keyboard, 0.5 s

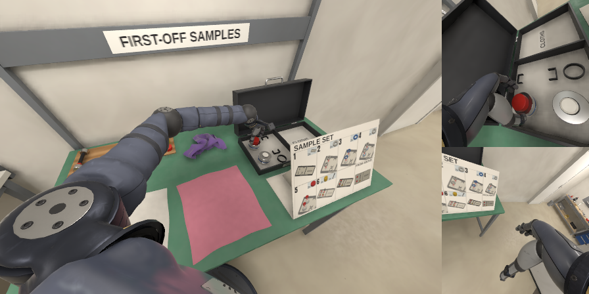R 578 235 -41, 0 100 0, 52 0 85, 96, tips 15 -12 123, 21 106 124, 4 106 125, -13 107 122, -28 104 102. L 184 534 585, 0 100 0, -64 0 -77, 60, tips 15 -9 124, 24 -84 126, 7 -84 125, -10 -41 65, -21 -39 58. Base. Head 32 46. Camera 1460, 0 72 70, 100 0 0

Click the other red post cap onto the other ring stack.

L> a70 r32 w4 e2 ring 0 1 1
